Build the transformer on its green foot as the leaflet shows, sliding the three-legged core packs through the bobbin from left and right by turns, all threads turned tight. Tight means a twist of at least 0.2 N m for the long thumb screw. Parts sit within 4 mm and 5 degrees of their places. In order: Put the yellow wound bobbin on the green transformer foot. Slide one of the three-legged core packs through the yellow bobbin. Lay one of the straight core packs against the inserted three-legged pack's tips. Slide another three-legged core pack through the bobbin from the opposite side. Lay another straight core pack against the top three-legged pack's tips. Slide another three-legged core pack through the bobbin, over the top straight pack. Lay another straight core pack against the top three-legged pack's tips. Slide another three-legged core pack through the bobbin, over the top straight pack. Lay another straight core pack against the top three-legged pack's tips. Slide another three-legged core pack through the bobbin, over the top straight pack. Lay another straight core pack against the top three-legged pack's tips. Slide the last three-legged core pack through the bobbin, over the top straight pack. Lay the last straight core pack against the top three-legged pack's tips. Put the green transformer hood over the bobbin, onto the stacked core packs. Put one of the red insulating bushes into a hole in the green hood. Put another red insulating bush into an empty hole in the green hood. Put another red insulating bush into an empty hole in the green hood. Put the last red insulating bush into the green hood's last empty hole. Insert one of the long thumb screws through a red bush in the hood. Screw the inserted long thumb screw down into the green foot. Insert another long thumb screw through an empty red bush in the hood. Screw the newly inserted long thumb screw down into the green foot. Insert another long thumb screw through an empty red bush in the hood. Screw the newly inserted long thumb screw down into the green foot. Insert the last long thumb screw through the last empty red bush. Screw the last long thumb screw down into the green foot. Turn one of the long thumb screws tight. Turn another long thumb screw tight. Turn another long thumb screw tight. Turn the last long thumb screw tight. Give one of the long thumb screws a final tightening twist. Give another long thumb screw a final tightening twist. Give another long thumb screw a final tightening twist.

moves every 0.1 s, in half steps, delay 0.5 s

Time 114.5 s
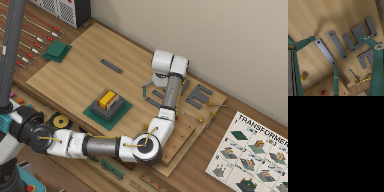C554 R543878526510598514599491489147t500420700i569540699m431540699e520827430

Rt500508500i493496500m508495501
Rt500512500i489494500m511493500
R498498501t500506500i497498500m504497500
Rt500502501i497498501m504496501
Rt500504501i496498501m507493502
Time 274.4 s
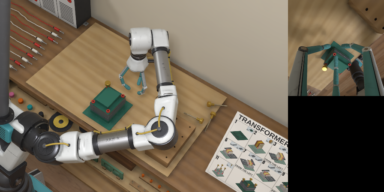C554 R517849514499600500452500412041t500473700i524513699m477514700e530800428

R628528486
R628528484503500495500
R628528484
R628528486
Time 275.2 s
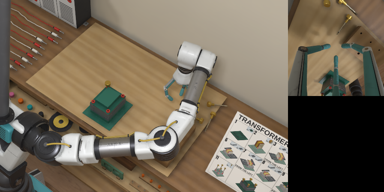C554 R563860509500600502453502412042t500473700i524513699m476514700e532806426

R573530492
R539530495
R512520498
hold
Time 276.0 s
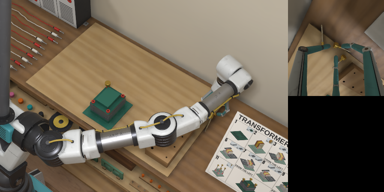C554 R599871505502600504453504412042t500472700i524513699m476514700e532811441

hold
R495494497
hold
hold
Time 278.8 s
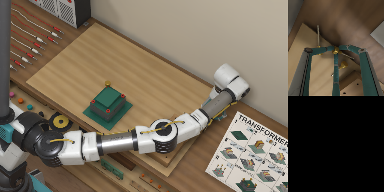C554 R599881505503600505454506412015t500487699i512508699m488508699e533815438

Rm509490496
R496494499i492490496
R496482499
R496462499
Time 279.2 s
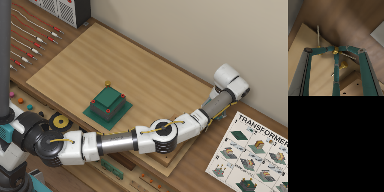C554 R599881505503600505454506412012t500487699i510507698m490508698e533815438

R496428499m508489496
R496398499
R496374499t500514495i490489495m510488495
R491364499t500516495i488487494m512486494
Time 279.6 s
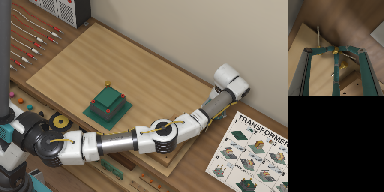C554 R599880505503600505454506412012t500487699i510507698m490508698e533815438

R482362498501496504500t500518494i486486493m514485493
R470366498503490508500t500517494i487486493
R442384498507478515500
R413410498512466523500m513486493
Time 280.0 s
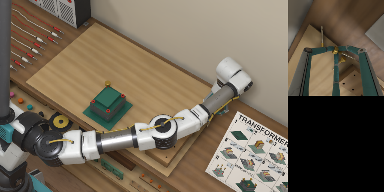C554 R599865506503600506454506412012t500487699i510507698m490507698e531808441

R389444495517456530500
R376472495520452533500e514522442
R368490498525450536500e517540433
R366498497529450535500e518552428
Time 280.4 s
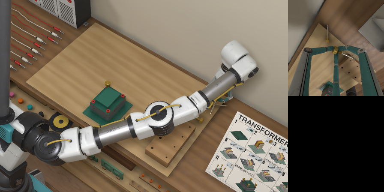C554 R595843506498600508458506409012t500486699i510506698m490506698e528797447

R365500495533450535500i488486494m512485494e517558431
R365502495535452535500
R364504497539452533500
R365504499541454533500
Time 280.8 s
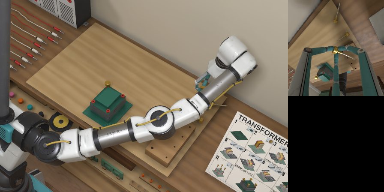C554 R574836506477596515483512402012t500486699i510506698m490506698e530799437

R362504498544456531500
R362504498547460533500i489486494m511485494
R363504500549462532500
R363504500551464531500
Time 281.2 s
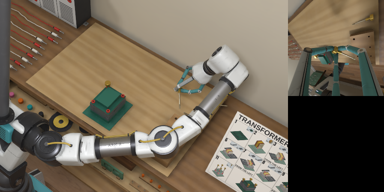C554 R550835506454586524508530405012t500486699i510505698m490506698e532809424

R363506500554468528500e488544434
R363506500556470528500e484538434
R363506500556474528500
R361506500558476529500i490486494m510485494
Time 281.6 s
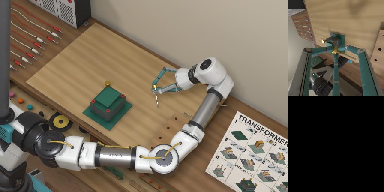C554 R525835506433568530523557421012t500486699i510505698m490506698e532820412

R361508500560480528500
R363510502560482526500
R376516502554488524500
R393524502547490520500
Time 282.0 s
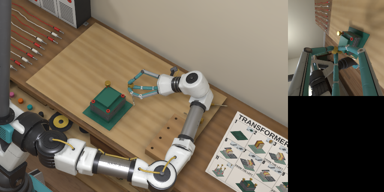C554 R501835506418546534524582448012t500486699i510505698m490506698e530826401

R430534500532496513500i491486494m509485494
R464536499t500514496i496491497m504490497
R489526499
R496512499t500514495m505490497
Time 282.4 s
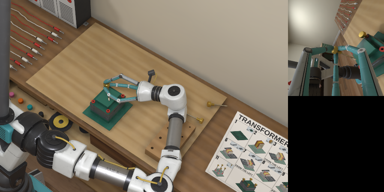C554 R477835507409520536515597482012t500486699i510505698m490506698e527832393

Rt500516494
hold
hold
R497498499t500514495
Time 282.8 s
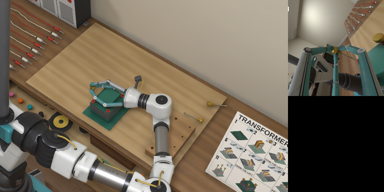C554 R468840507407510536509600496012t500485700i510505698m490506699e525834391

hold
R499500498
hold
Rt500516495
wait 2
R496500501499498503500
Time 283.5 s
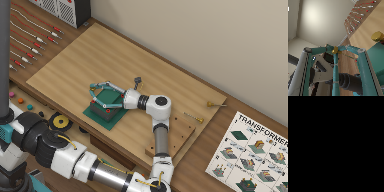C554 R468841507407510536509600496012t500486699i510505698m490506699e525834391

R497504503497498505500
R495508504
R495508504497500505500
R496508501
R496510499t500516494i493489496m507488495
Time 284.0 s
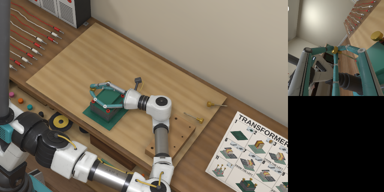C554 R469841507407510536509600496012t500486699i510505698m490506699e526835391

R497514499t500518493i491488495m509487494
R498496501t500521492i490488494m510487494
Ri490489495
R500492500m509488495
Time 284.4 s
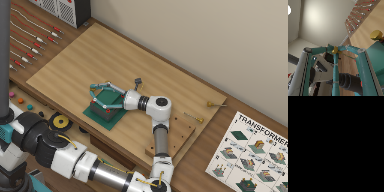C554 R468842507407507535506600495012t500485700i510505698m490505699e526836392

hold
hold
hold
R497494499
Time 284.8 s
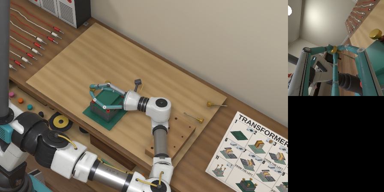C554 R468843507407507535505600495012t500484699i510503698m490504698e526836392

R497490499i492488495m508487495
hold
hold
R496496499
hold
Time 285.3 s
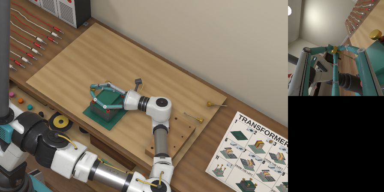C554 R469843507407507535505600495012t500484699i510504698m490504698e526836392

hold
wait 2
R496496501
hold
hold
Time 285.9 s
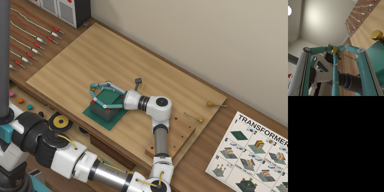C554 R468842507407507535506600495012t500484699i510504698m490504698e526835391

R496500501501500502500
R494504500502500506500
R492510501502500506500
R494512500502500506500
R494512500
R496510499
R496510499
R496512501
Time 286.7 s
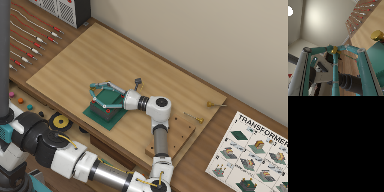C554 R468842507407505535503600495012t500484699i510504698m490504698e526836392

R498512501
R498512501
R497510499
R497510499
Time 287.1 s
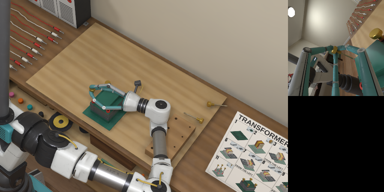C554 R468844507407503535502600496012t500484699i510503698m490504698e526837392

R498508501
hold
hold
Rt500517495i496493498m503492498
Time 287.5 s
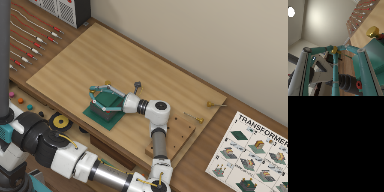C554 R468847507407503535502600496012t500484699i510503698m490504698e526838392

hold
hold
Rt500508498i498496499m502495499
Rt500499500i500499500m500499500
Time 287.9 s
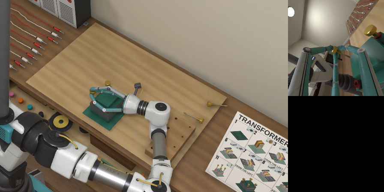C554 R468848508407503535502600496012t500484699i510504698m490504698e526838392

Rt500499500i501500500m499500500
Rt500498500i502500500
Rt500498500m498500500
Rt500497500i503501500m497501500
Rt500493499i509505500m491505500
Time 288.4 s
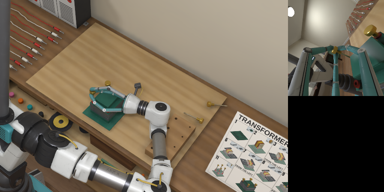C554 R468848508407503535502600496014t500483700i511505698m489506698e526838392

Rt500495500i509506501m489506501
Rt500497500m491505501
Rm497502500
R497496499499500496500t500496500i504503500m497502500
R497494499497500491500m499501500
R497486499493500479500
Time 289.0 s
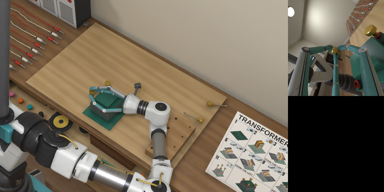C554 R468848508407503535502600496029t500477699i517509699m483510699e526838392

R497478497487500462500
R497470497480500446500
R495466497475500432500
R492468501470500424500e522454554
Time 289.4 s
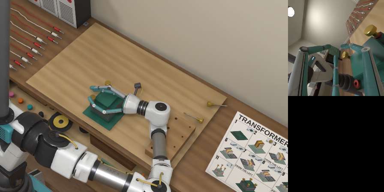C554 R468848507407504535503600495041t500473700i523513699m476513699e526838392

R489472504469500420500e528446577
R487476506468500418500
R484482508470502417500
R482484508470502417500
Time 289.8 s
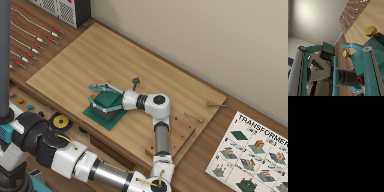C554 R468846507410529534526596487044t500472700i525514699m476514699e527833394

R479486507470502417500
R479490507472502423500e489398643
R479494507474502431500e478400628
R482494504479500444500
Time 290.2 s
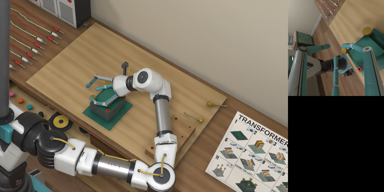C554 R468845507434572524566570472044t500472700i525514699m476514699e532822410

R488496502484500459500
R494498502492500475500
hold
hold
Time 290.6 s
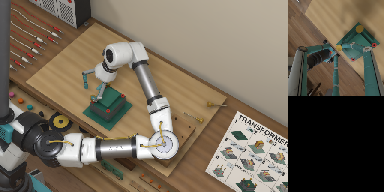C554 R468845507476597509589526463044t500472700i525514699m476514699e531805436

hold
hold
R496498499
hold
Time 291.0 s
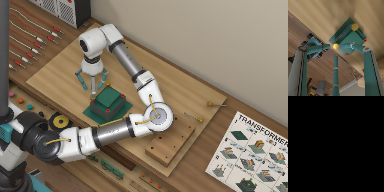C554 R468845507499600501592501461044t500472700i525514699m476514699e528797446

hold
R496498499
hold
R496498499
R496498499
hold
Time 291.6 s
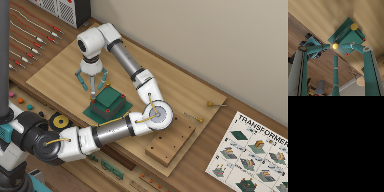C554 R468845507500600501592501462044t500472700i525514699m476514699e528797446

hold
R496502499500476500500
R496506499499448498500e503504495
R498514501499410498500e504510494
R498518501499384498500e506518498
R497522499500366500500e508530499
R496522499500360500500e507522496
R496522499500356500500e506522498
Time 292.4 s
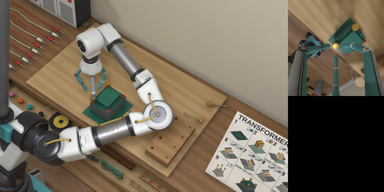C554 R468846507500600501596501473044t500472700i525514699m476514699e528798447

R496522499499356498500e507528502
R498524501499356498500e504522501
R498522501498362501500e505518496
R496516499500382500500e506518494
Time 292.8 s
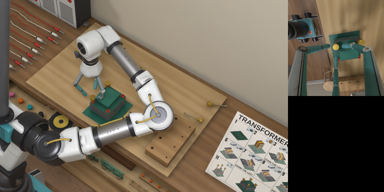C554 R468850507500600500589500545044t500472700i525514699m476514699e528800447

R496514499500408500500t500503500i498499500m502499500e506522498
R498508501500442500500t500509500i493496500m507496500e504518499
Rt500512500i490494500m510495500e501508497
Rt500505500i490494500m509495500
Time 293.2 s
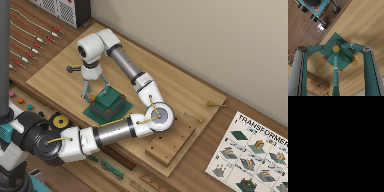C554 R468854507500600500524500597044t500472700i525514699m476514699e529803448

Rt500505500i496498500m504498500
Rt500503499i497499499m502499499
Rt500510497i490494496m510494496
Rt500515494i482489492m518490492
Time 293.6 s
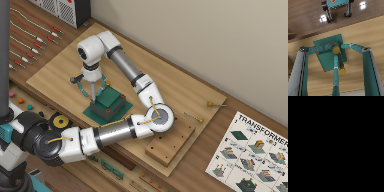C554 R468856507500600500482500598028t500481700i519511699m482510699e529805448

Rt500516494i479488491m521488491
Rt500511497i486492495m513492495
Rt500510497
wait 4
R498496501
hold
hold
R498496501499550498500
R498496501499600498500
R498496501499636498500e500478481
R498496501502646499500t500513496i483492494m514492495
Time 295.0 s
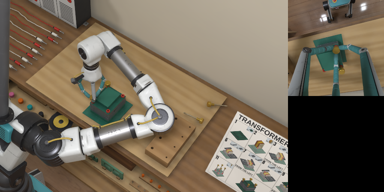C554 R468856507500600500482500598020t500484699i515508699m486508699e529805448

R498496501502648499500t500515495i481491493m516491494e496470476
R498496501500648500500t500516495i478490492m518490493
R498496501500648500500
R498496501500650500500e496474480
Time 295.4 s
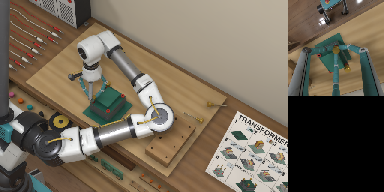C554 R468856507500600499527501596020t500484699i515508699m487508699e529803448

R498496501499650498500i479490492
R498496501499650498500e494470481
R498496501499648498500
R500496500499648498500e492470482
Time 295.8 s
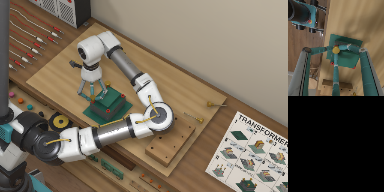C554 R468856507500600499591501540019t500484699i515508699m487508699e528798445

R500496500499650498500
R499496498501650497500e492470477
R497496499501650497500t500516494i481491492m520489492
R497496499500648500500e489468479
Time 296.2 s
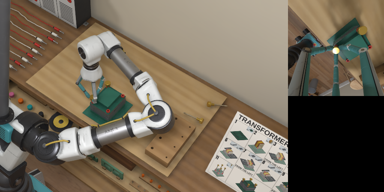C554 R468856507500600499589500454019t500484699i514508699m486508699e527793443

R497496499500648500500
R499496498500648500500
R497496499499650498500e486466484
R497496499499650498500
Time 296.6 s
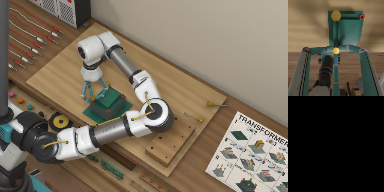C554 R468856507500600500520500402019t500484699i514508699m486508699e525787440

R497496499499650498500
R497496499500648500500t500512496i483491493m516490493e482466483
R497496499500648500500t500511497i485493494m514491494
R497496499500632500500t500507498i489495496m510493496e491488492
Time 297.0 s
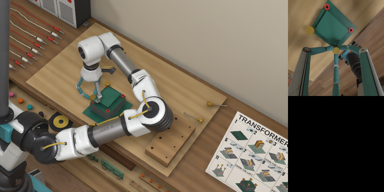C554 R468856507500600500436499423019t500485699i514509699m486509699e523782438

R497496499500550500500t500503499i496498499m503498499
R498496501500456500500t500500499i501500500m500501500
R498496501500386500500t500499500i501501500m499501500
R496496499500358500500t500498500i501500500m499501500
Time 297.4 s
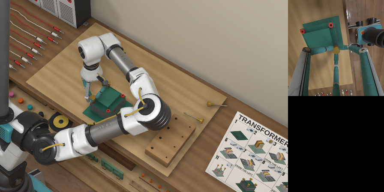C554 R468856507500600500400500501019t500485699i514509699m486509699e519775435

R497498499500352500500t500498500i502501500m499501500e520540510
R497498499500350500500t500494500i505502500m496503500
R496498499500350500500t500494501i505502500m495503500
R496498501500350500500t500495501e516538511
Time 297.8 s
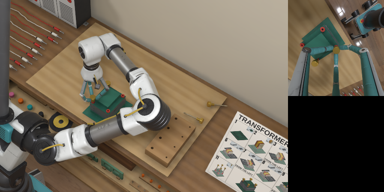C554 R468856507500600500400500500023t500483698i516510699m484510699e521778436

R496498501500350500500i502501500
R498498501502350499500m499500500e513534506
R497498499502350499500t500499500
R497498499500350500500e513532506
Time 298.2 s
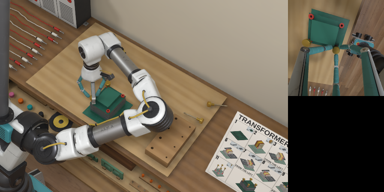C554 R468856507500600499438499422033t500477699i520512699m481512699e524784439

R497498499500352500500
R496498501500352500500
R496498499500350500500e511534507
R497498499500350500500
